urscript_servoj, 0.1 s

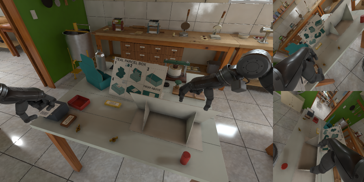R joints 64 69 -45 112 95 -75 -10, 424 -276 314, 0 0 -100, 66 75 0, 81, tips 15 0 124, 24 95 126, 6 97 125, -10 40 66, -22 39 60. L joints 118 78 -109 114 101 -58 -5, 420 300 312, 0 0 -100, -77 64 0, 18, tips 17 -24 106, 17 -70 108, 6 -44 74, -10 -40 66, -22 -39 59. Torso joints 360. Base. Camera 79 -9 665, 78 -8 -62, -10 -99 0
servoj([1.1155, 1.2047, -0.7841, 1.9493, 1.6575, -1.3167, -0.1714]) # right
rq_move(40) # right
set_thumb([0.015, 0.000, 0.124]) # right
set_index([0.024, 0.095, 0.126]) # right
set_middle([0.006, 0.097, 0.125]) # right
set_ring([-0.010, 0.040, 0.066]) # right
set_little([-0.022, 0.039, 0.060]) # right
servoj([2.0583, 1.3534, -1.8974, 1.9891, 1.7711, -1.0166, -0.0810]) # left
rq_move(207) # left
set_thumb([0.017, -0.024, 0.106]) # left
set_index([0.017, -0.070, 0.108]) # left
set_middle([0.006, -0.044, 0.074]) # left
set_ring([-0.010, -0.040, 0.066]) # left
set_little([-0.022, -0.039, 0.059]) # left
set_torso([0.360])
set_base([0.000, 0.000, 0.0000])

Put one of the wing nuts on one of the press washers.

servoj([1.1350, 1.0664, -0.8452, 2.0170, 1.4746, -1.3113, 0.0669]) # right
rq_move(94) # right
set_thumb([0.015, 0.012, 0.124]) # right
set_index([0.024, 0.084, 0.126]) # right
set_middle([0.006, 0.084, 0.125]) # right
set_little([-0.021, -0.039, 0.059]) # left
